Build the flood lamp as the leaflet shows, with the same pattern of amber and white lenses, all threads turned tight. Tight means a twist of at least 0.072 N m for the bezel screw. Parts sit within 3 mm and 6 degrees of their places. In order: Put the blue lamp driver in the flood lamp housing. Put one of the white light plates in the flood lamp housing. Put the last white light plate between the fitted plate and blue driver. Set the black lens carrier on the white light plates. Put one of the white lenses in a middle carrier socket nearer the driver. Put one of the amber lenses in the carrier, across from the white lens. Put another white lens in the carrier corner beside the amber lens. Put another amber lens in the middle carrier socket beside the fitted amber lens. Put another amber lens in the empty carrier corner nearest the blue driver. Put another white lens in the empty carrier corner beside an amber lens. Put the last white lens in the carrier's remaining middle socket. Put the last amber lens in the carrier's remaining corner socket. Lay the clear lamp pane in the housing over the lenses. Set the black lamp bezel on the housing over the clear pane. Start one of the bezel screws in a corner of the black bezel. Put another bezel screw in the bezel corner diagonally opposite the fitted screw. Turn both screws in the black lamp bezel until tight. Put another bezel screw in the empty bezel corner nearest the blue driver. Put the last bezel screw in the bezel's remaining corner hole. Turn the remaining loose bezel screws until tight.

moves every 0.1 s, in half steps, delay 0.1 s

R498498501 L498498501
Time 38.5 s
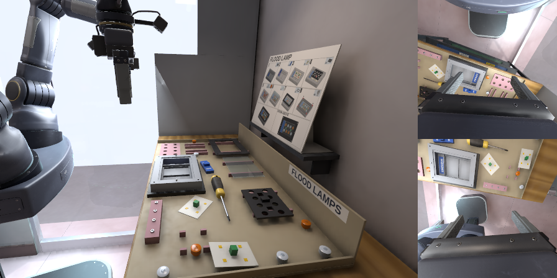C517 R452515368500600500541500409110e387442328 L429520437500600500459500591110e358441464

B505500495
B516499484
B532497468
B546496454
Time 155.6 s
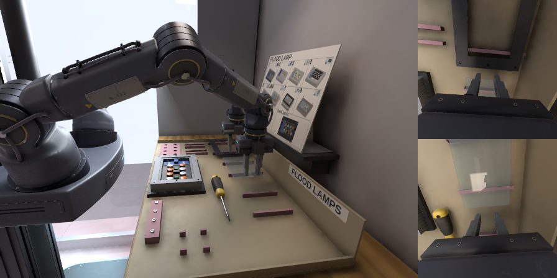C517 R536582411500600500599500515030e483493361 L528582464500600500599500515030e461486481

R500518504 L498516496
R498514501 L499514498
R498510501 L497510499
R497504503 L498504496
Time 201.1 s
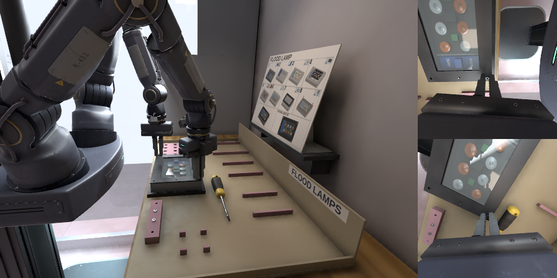C517 R492578398500600500588500548007e467467345 L451578444500600500402500519008e426446452

R498500501500624500500 L496500502501626502500e512504549
R498500501500624500500 L496500502501628502500
R498500501500626500500 L496500502500630500500
R498500501500626500500 L498500501500626500500
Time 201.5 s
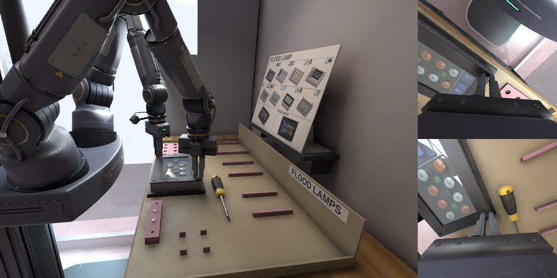C517 R492578398500600500588500452007e464462352 L451578444500600500464500593008e428447461

R498500501500624500500 L498500501501624502500
R498500501500628500500e486486534 L498500501501628502500
R498500501500626500500 L498500501500628500500
R498500501500624500500 L498500501500626500500
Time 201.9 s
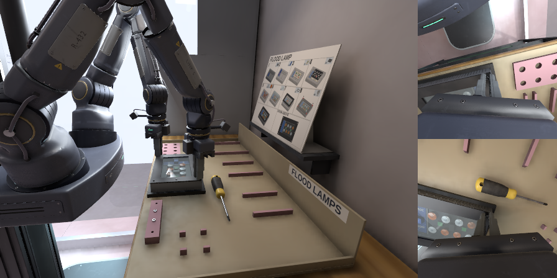C517 R492578398500600500528500404007e460459359 L451578444500600500539500592008e430449470

R498500501500626500500 L498500501500626500500
R498500501500626500500 L498500501501626502500
R498500501500624500500 L498500501501624502500
R498500501500622500500 L498500501498624501500
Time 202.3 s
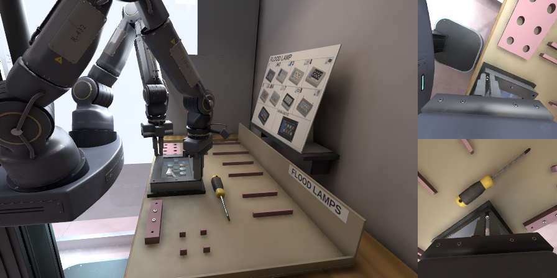C517 R492578398500600500434500425007e456456368 L451578444500600501599500515008e432452478

R498500501499624498500 L498500501498624501500
R498500501499626498500 L498500501500626500500
R498500501500626500500e481498543 L498500501500626500500
R498500501502620499510 L498500501500620500510
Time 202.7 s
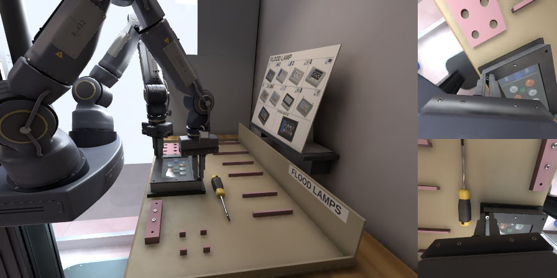C517 R492578398500600500400500493007e452455378 L451578444500600500581500441008e433456485

R498500501500598500500 L498498501500598500500
R498500501500568500500 L498498501500568500500
R498500501500516500500 L498498501500516500500
R498500501499464498500 L497500499500464500500
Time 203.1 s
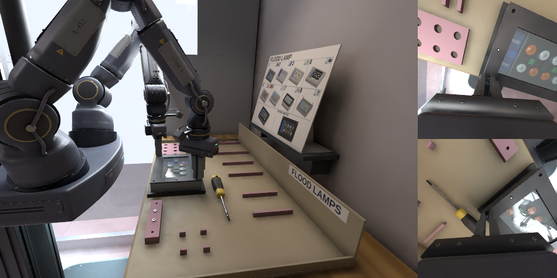C517 R492578398500600500415500552010e449455383 L451578444500600500532500405018e434458488

R497502499500416500500 L497500499500418500500
R497500499500388500500 L497498499502390499500
R499498498500378500500e528502447 L498498496502378499500
R499498498500376500500 L499498498500374500500
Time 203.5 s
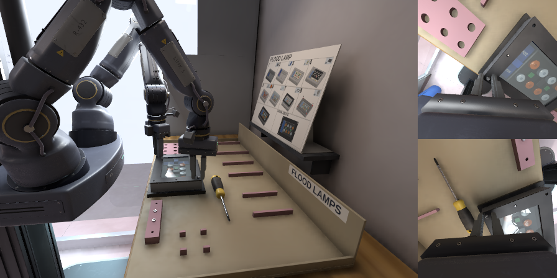C517 R492578398500600500400500493017e453455375 L451578444500600501581501441018e433454483

R499498498500374500500 L499500498499374498500
R497498499500374500500 L497500499502374499500
R497498499500376500500 L497498499502376499500
R499498498500374500500 L500498500500372500500
